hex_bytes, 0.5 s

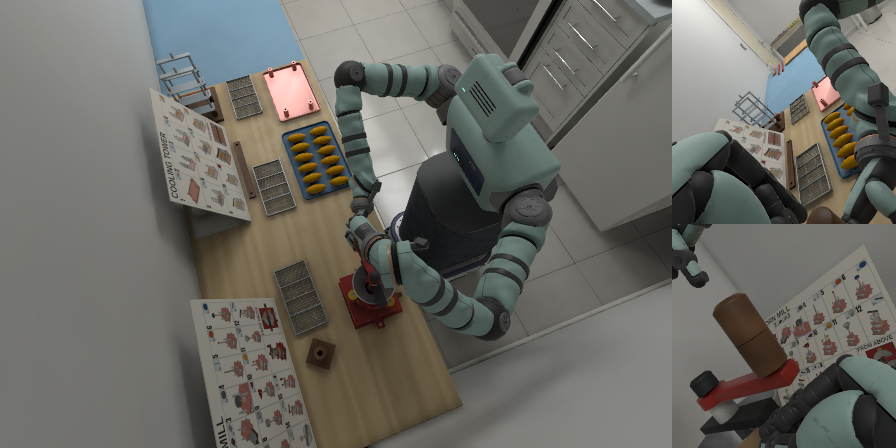R 63 847 279, 50 9 -86, -86 0 -51, 0, tips 12 35 104, 18 42 105, 3 41 105. L 34 728 280, -6 98 18, 57 19 -80, 0, tips 18 -37 67, 15 -39 104, 5 -37 62. Base. Camera 1047, -3 92 39, 100 3 0

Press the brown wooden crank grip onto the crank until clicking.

8A87FD801800800800FFF7FF7EF80280681C8077FE80F7F97FA80D862800800800FFF800800800800800800800800800800800800
